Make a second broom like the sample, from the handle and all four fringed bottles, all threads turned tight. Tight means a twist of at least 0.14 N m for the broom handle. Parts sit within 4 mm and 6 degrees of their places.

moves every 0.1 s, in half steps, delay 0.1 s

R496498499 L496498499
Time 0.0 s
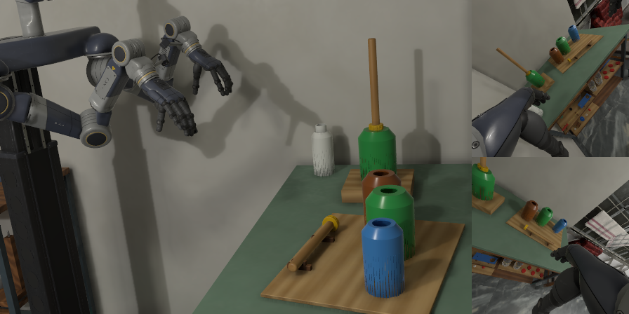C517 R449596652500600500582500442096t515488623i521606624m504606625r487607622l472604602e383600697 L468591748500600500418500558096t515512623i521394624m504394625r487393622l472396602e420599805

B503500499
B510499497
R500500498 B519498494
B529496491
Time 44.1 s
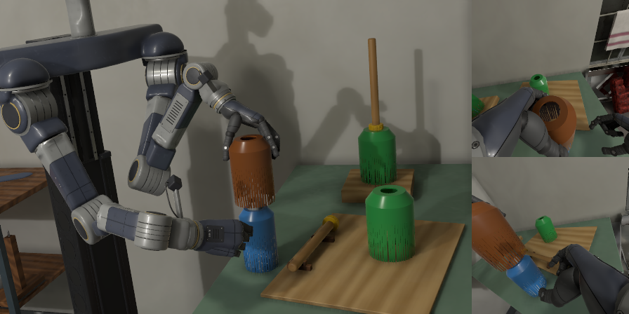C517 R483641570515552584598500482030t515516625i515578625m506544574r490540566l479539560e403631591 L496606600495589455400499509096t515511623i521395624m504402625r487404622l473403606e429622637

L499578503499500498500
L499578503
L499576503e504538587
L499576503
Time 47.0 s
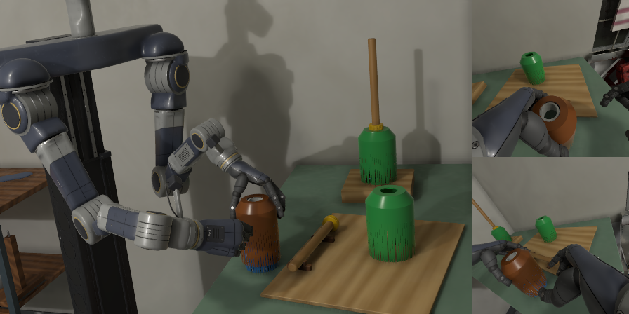C517 R483641570515552584598500482030t515516625i515578625m506544574r490540566l479539560e403631591 L496641600495589455400499509096t516510623i521395624m504402625r487404622l473403606e435640680

hold
L499498503
hold
hold
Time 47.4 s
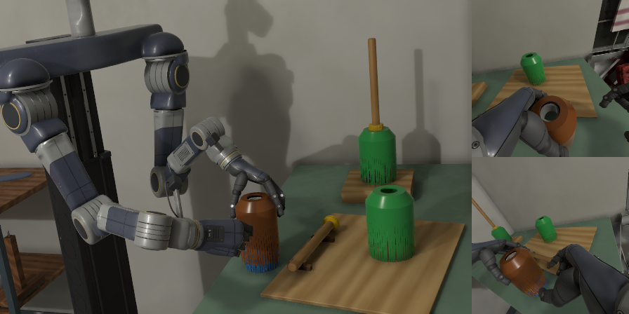C517 R483641570515552584598500482030t515516625i515578625m506544574r490540566l479539560e403631591 L496641600495589455400499509096t516510623i521395624m504402625r487404622l473403606e435640679

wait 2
L499502503
L499506503
L499508503
L499510503
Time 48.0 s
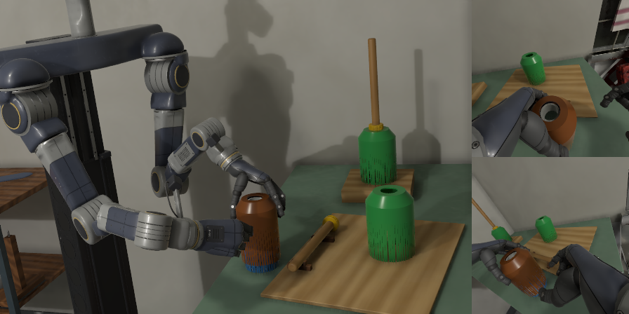C517 R483641570515552584598500482030t515516625i515578625m506544574r490540566l479539560e403631591 L496642601495589455400500509096t516510623i521395624m504402625r487404622l473403606e436641681

L499510503t496492501i500515504m501512501
L499510503
L498510501
L498510501
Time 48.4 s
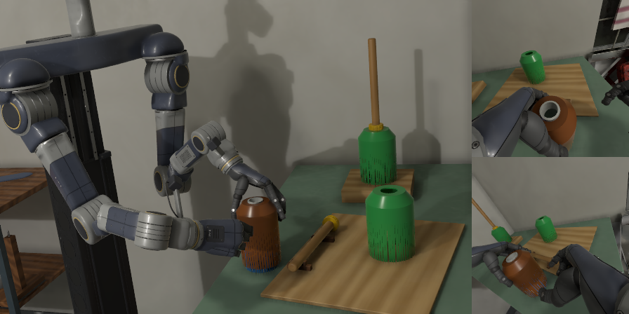C517 R483641570515552584598500482030t515516625i515578625m506544574r490540566l479539560e403631591 L497644601495589455400499509096t515510622i522393624m505402626r487404622l473403606e437641684

L498510501
L498510501
L499508503
Lt499492501i499518504m500512500
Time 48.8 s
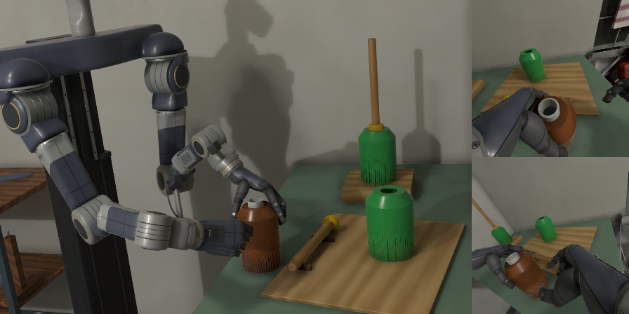C517 R483641570515552584598500482030t515516625i515578625m506544574r490540566l479539560e403631591 L497647601495589455400499509096t515510622i522393624m505402626r487404622l473403606e439641686

hold
hold
L498500501t499496501i499507502m500506500
L496500501500498500500t499500500i500498500m500501500
L498500501500496500500t499502499i500497499m500499500r500498500l500499499
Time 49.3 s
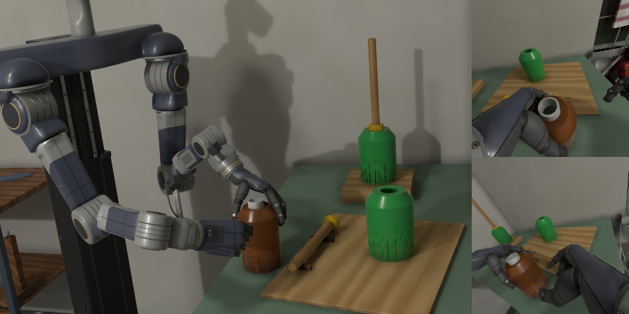C517 R483641570515552584598500482030t515516625i515578625m506544574r490540566l479539560e403631591 L497647601495589455400499509096t516510623i522395624m505401626r487404622l473403606e439641686

L498500501t499503498i500498498m500498500r500497500l500497499
L498500501499496498500t499504498i500496498m500497501r500495500l500496498
Lt500506497i500492495m500488496r500488499l499491495
L498498501500496500500t501514494i499488492m500480489r500478491l498478484
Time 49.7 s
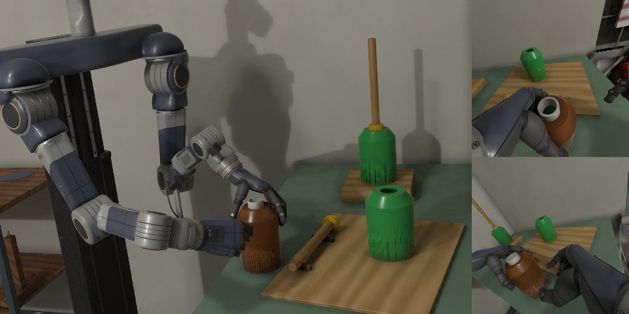C517 R483641570515552584598500482030t515516625i515578625m506544574r490540566l479539560e403631591 L496647601497589455400500506096t515515620i522390622m505397626r487400622l473402605e439641686

L498494501t501519489i499486490m500479486r500477487l497475480
L498472501500500500500t500514490i499487490
L499446503500504500500t499508492i500491493m499490493r500492494
L502428506500506500500t499505495i500496496r500494495
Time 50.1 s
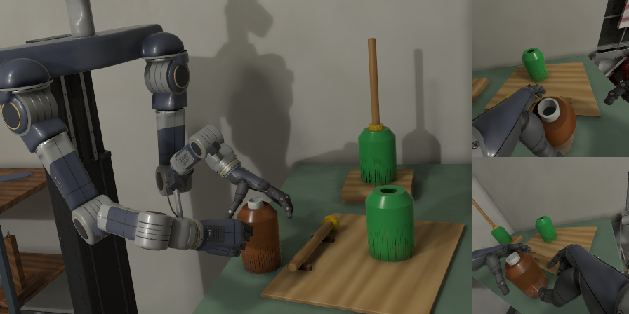C517 R483641570515552584598500482030t515516625i515578625m506544574r490540566l479539560e403631591 L496643601497589455400500505096t516533611i521374610m505375612r487375609l470378587e435640679

L511422511
L531428531t500501499e480474405
L555440552e499472410
L575454565500498500500
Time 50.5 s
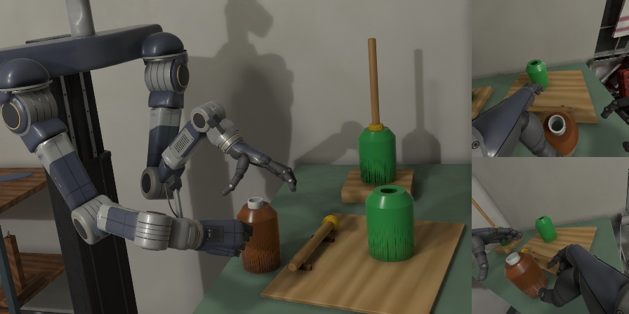C517 R482641570515552584598500482030t515516625i515578625m506544574r490540566l479539560e403631591 L501627605496589455400500508096t515535607i521371608m504370609r487370605l470377586e431635660

L589462568500496500500
L601470555500494500500
L609480537499492498500
L615490519501492497500
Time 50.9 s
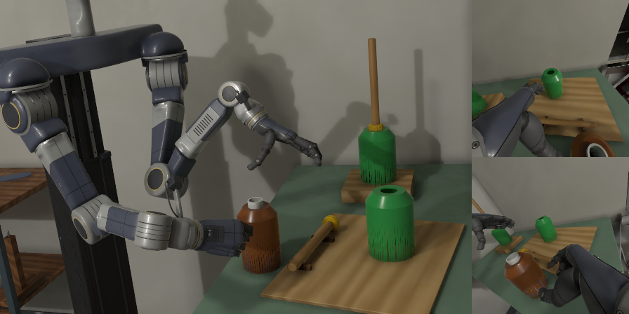C517 R483641570515552584598500482030t515516625i515578625m506544574r490540566l479539560e403631591 L522620617497589455400499504096t515536607i521371608m504370609r487370605l470377586e444627642

L619498503502492499500
L619506486500492500500
L614514473499492498500e563460475
L605524457501492497500e553464481
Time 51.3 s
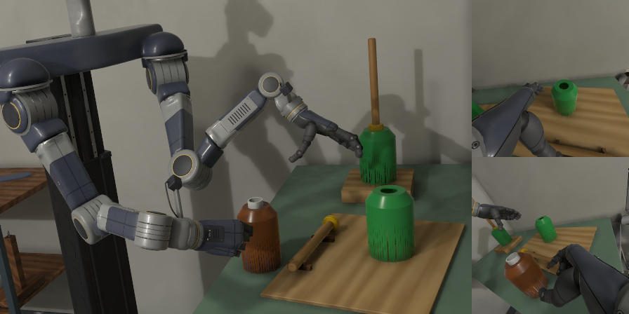C517 R483641570516552584598500482030t515516625i515578625m506544574r490540566l479539560e403631591 L548620616499589455400498499096t515536607i521371608m504370609r487370605l470377586e461617634

L598532442501492497500e547466488
L581538434499494498500e539470491
L566538433499494498500
L546532443
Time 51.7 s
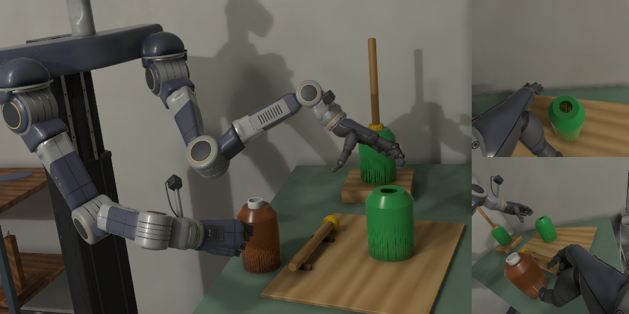C517 R483641570515552584598500482030t515516625i515578625m506544574r490540566l479539560e403631591 L567626606500589455400498496096t515536607i521371608m504370609r487370605l470377586e469611631

L529524459
L512512476
L501504491499498498500
hold
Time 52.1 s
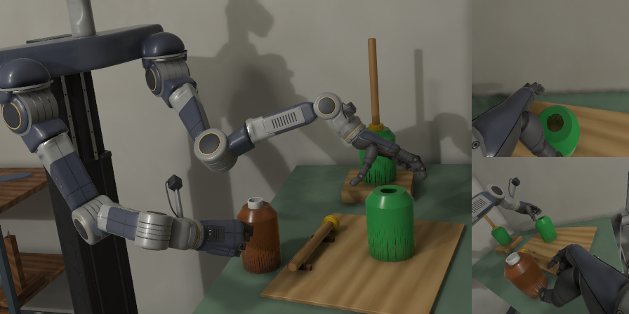C517 R483641570515552584598500482030t515516625i515578625m506544574r490540566l479539560e403631591 L575631597502589455400499494096t515536607i521371608m504370609r487370605l470377586e474608631

hold
hold
hold
L496502501
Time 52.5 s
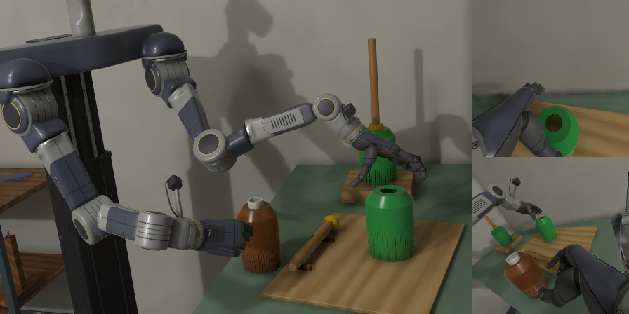C517 R483641570515552584598500482030t515516625i515578625m506544574r490540566l479539560e403631591 L575631596502589455400499493096t515536607i521371608m504370609r487370605l470377586e474608631

hold
hold
hold
L496526500t500495505i500504504m500506505r500505504l502505506
L496552500499500498500
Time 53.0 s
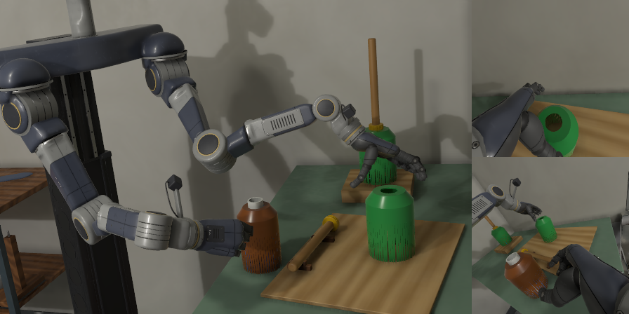C517 R483641570515552584598500482030t515516625i515578625m506544574r490540566l479539560e403631591 L575631597502589455400499493096t515536607i521371608m504370609r487370605l470377586e473609631

L496560500i500505504m500506504r500505504l501505505
L496550500t500497502i500506504m500506504r500504504l500505505
L496528501t500497502i500505504m500505504r500504504l500506505
Lt500497502i500504504m500505504r500505504l500505504
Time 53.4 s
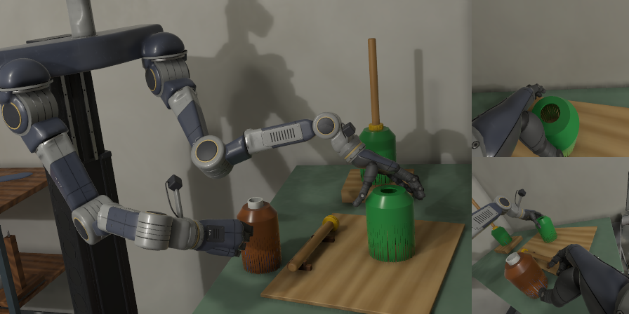C517 R483641570515552584598500482030t515516625i515578625m506544574r490540566l479539560e403631591 L574643596503589455400500493096t515531612i521377613m504378615r487376610l472385594e471614634

Lt500497502i500504503m500505503r500506504l500505503
Lt500497502i500506504m500506504r500506504l500504503
Lt500496503i500506504m500505503r500505503l500505503
Lt500495503i500505503m500505503r500505503l500505503
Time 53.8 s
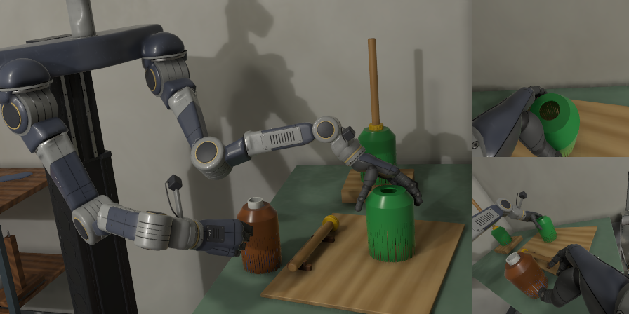C517 R483641570515552584598500482030t515516625i515578625m506544574r490540566l479539560e403631591 L574644596503589455400500493096t515525615i521384618m504385621r487384616l472392600e471614634

Lt500495503i500506504m500505503r500505503l500504503
Lt500495503i500506504m500505503r500505503
Lt500496502i500507503m500505502r500505503
L498498501t500501499i500504501m500505501r500505502l500502501
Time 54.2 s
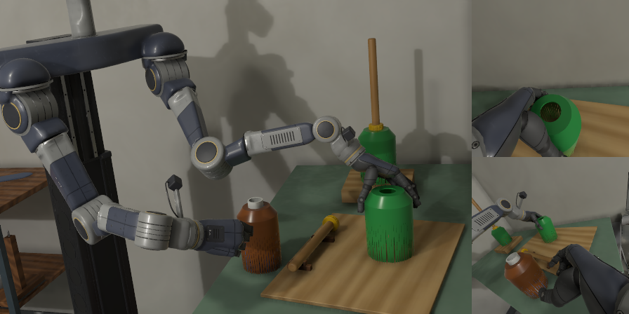C517 R483641570515552584598500482030t515516625i515578625m506544574r490540566l479539560e403631591 L574644596503589455400500493096t515521619i521389622m504392624r487390620l472397603e471614634

Lm500505501r500505501
Lm500506500r500505500
Lm500505500r500505500l500499500
Lm500505500r500505500
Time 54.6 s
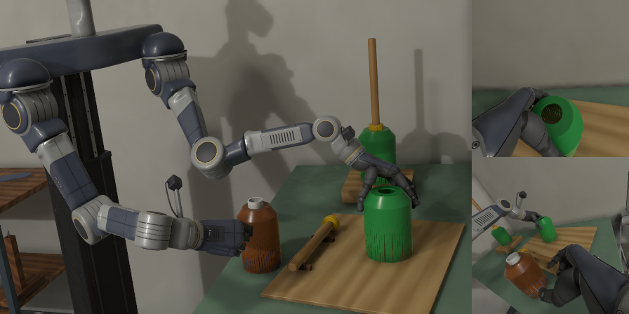C517 R483641570515552584598500482030t515516625i515578625m506544574r490540566l479539560e403631591 L574644596503589455400500493096t515522617i521391623m504399625r488397621l472398604e471614634

Lm500505500r500505500
Lt500498501i500504502m500501500l500504502
Lt500491503i500508503m500502500
Lt500484505i499511503m500504500l500502501
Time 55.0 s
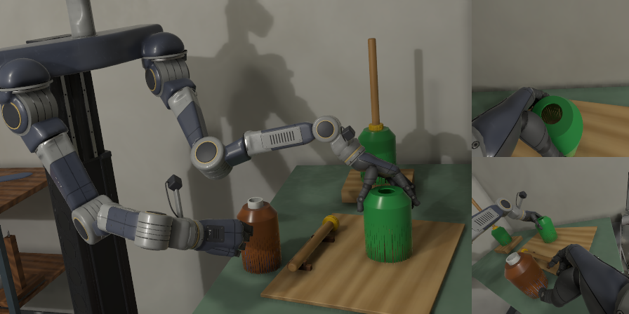C517 R483641570515552584598500482030t515516625i515578625m506544574r490540566l479539560e403631591 L574644596504589455400501493096t515522617i521391623m504401625r488402621l472400605e471614634

Lt500480506i499513504m500507501
Lt499483504i499514504m500509500
Lt498485503i499515505m500511501r500503501
L498484501t496488502i499516505m501513501r500504501
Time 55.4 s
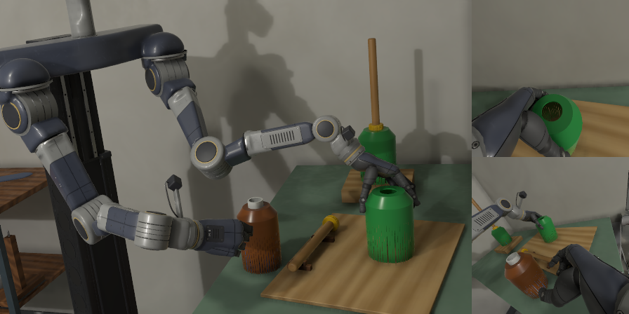C517 R483641570515552584598500482030t515516625i515578625m506544574r490540566l479539560e403631591 L574644596503589455400500493096t518515621i521389622m504397625r487402621l472403606e471614634

L496456500
L479428491t495488502i500519506
L454412481499504498500e478480472
L433408471500508500500
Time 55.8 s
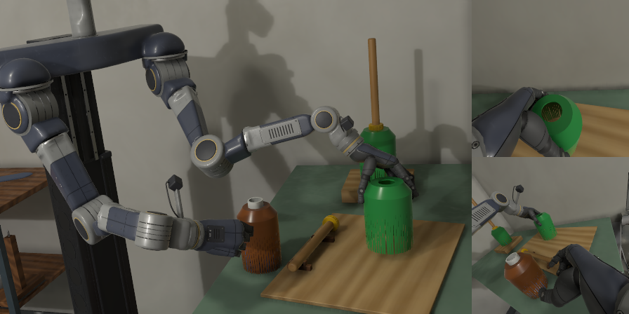C517 R483641570515552584598500482030t515516625i515578625m506544574r490540566l479539560e403631591 L571633595503589455400500494096t516517620i522390623m504398625r487403622l472403606e469611631

L419410463500510500500i499516505r501502500
L412414461500510500500
L412416461500510500500
L410420467501512502500
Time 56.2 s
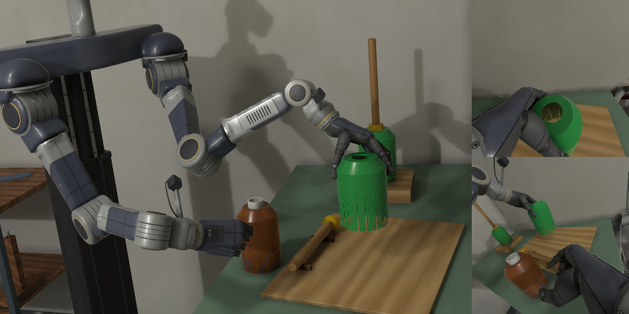C517 R483641570515552584598500482030t515516625i515578625m506544574r490540566l479539560e403631591 L556616588501589455400501499096t515518620i522390623m504399625r488403622l472403606e462609626

L403424476501512502500
L394432492500514500500e452488482
L386446510500514500500e445498491
L383464531501514502500t498488503e447510501
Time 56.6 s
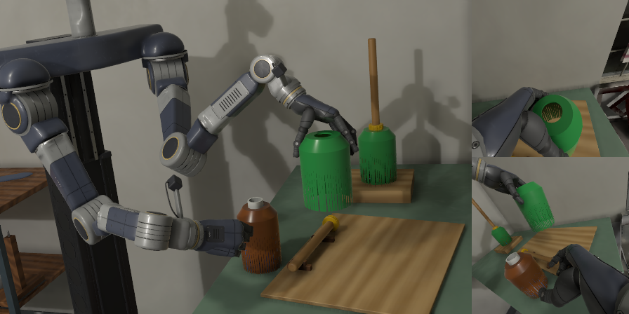C517 R483641570515552584598500482030t515516625i515578625m506544574r490540566l479539560e403631591 L535600583497589455400501508096t515518620i522390623m504399625r488403622l472403606e453606622

L385480547501514502500e449522511
L393492555500514500500e452528519
L400498556500514500500e455526522
L414500549501512502500e459516516
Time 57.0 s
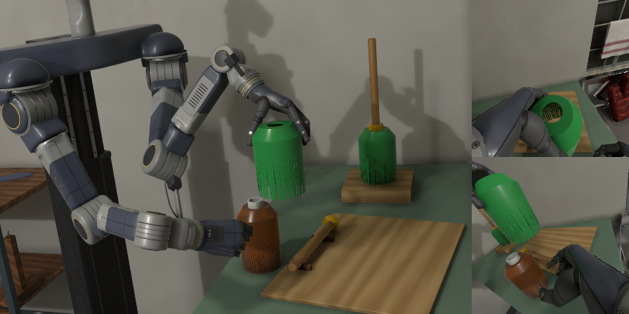C517 R483641570515552584598500482030t515516625i515578625m506544574r490540566l479539560e403631591 L508595593493589455402501519096t515518620i522391623m504399625r488403622l472403606e438612626

L437500537503508501500e459502505
L462500523503506501500e468494500
L483500511e486494497
Lt499488502i498517505r500502500
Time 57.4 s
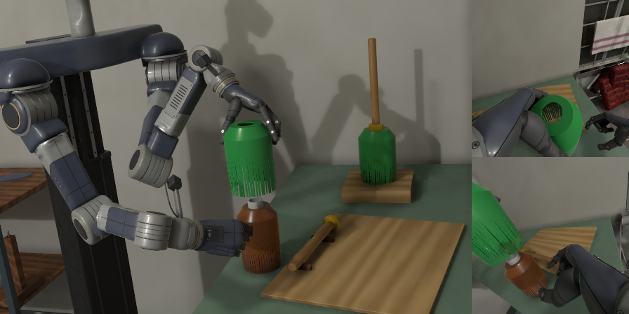C517 R482640570515552584598500482030t515516625i515578625m506544574r490540566l479539560e403631591 L496595600490589456403501524096t515518620i522391623m504399625r488403622l472403606e431612627

hold
hold
hold
hold
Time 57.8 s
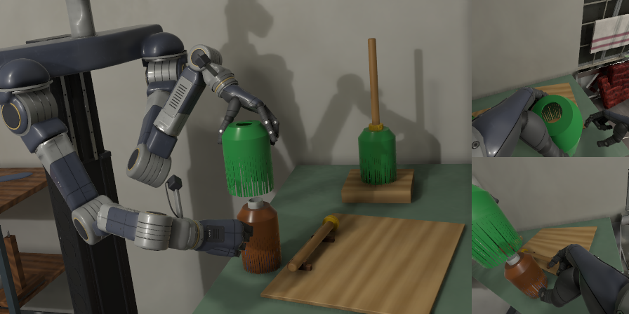C517 R483641570515552584598500482030t515516625i515578625m506544574r490540566l479539560e403631591 L496595600489589456403500524096t516518620i521391623m504399625r488404622l472403606e431612627

Lr500500501
L501510504
L507528506t497489503i500517505r500502500
L507548506r500501500
L504562505502500499500
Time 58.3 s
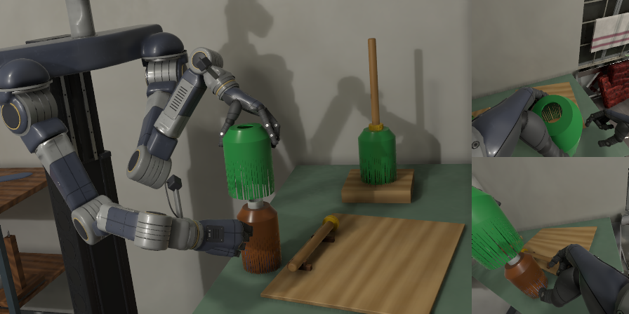C517 R483641570515552584598500482030t515516625i515578625m506544574r490540566l479539560e403631591 L497600601489589456403500524096t515518620i522392623m504400625r488404622l472403606e430617631

L501572504
L499578503
L499580503
L499580503e488548591
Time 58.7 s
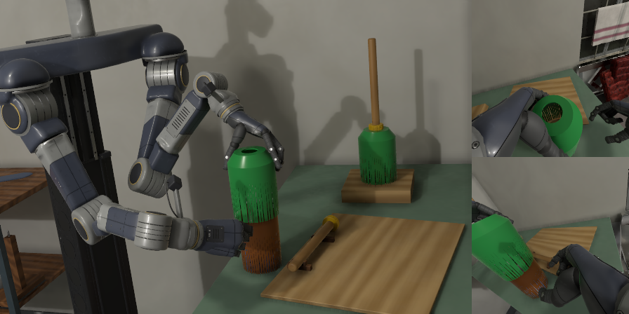C517 R483641570515552584598500482030t515516625i515578625m506544574r490540566l479539560e403631591 L497614601489590457403500525096t515519620i522392623m504399625r488403622l472403606e428626643

L499580503e494542595
L499580503e504540599
L499572503e515532593
L499558503e519522576
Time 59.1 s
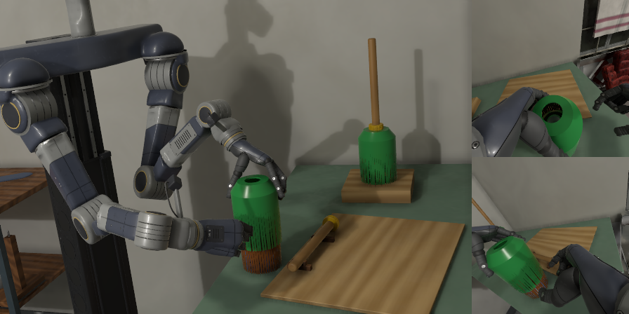C517 R483641570515552584598500482030t515516625i515578625m506544574r490540566l479539560e403631591 L497632601489590457403500524096t515519620i522392623m504399625r488403622l472403606e427636664

L499536503e517514549
L499514503e508506520
Le501500502
L498498501
